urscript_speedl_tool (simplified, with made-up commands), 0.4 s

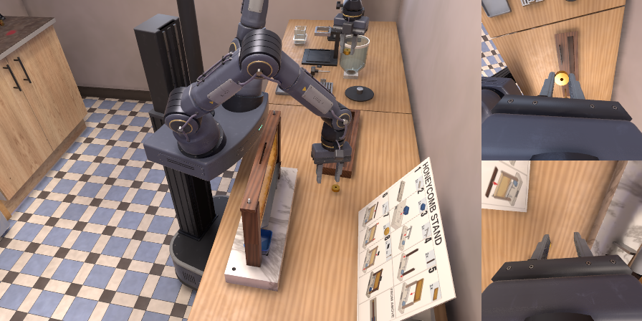R 222 858 864, -3 99 -13, -99 -4 -9, 48. L 348 644 1304, 0 100 0, 87 0 -49, 27. Base. Camera 981, -4 66 75, 100 6 0

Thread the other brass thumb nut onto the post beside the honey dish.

right: speedl(in_tool([-0.116, -0.107, 0.073, 0.08, -0.24, -0.14]), a=5)
right: rq_move(144)
left: speedl(in_tool([0.001, 0.000, 0.000, 0.00, 0.00, 0.00]), a=5)
left: rq_move(213)
set_base([0.000, 0.000, 0.000])
